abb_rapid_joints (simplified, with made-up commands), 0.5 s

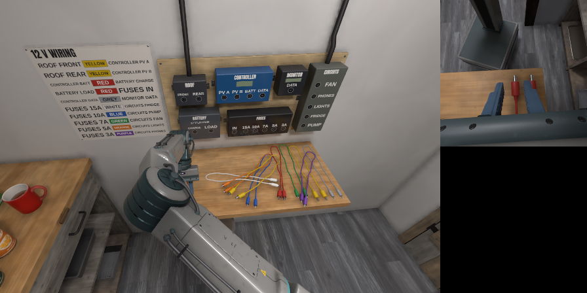R joints -76 65 -54 79 50 95 172, 374 399 924, -49 -20 -85, -38 93 0, 31. Torso joints 560. Base. Head 15 43. Camera 4 171 1577, 71 18 -68, 25 -97 0
MoveAbsJ [-75.8,65.0,-53.5,78.9,50.2,95.0,172.4], v10, fine, tool0;
g_MoveTo 30.7;
Set_torso [560.4];
Set_base [0.0,0.0,0.0];
Set_head [14.5,43.0];

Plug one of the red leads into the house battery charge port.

MoveAbsJ [-75.4,67.6,-53.4,78.5,52.5,94.4,172.3], v50, fine, tool0;
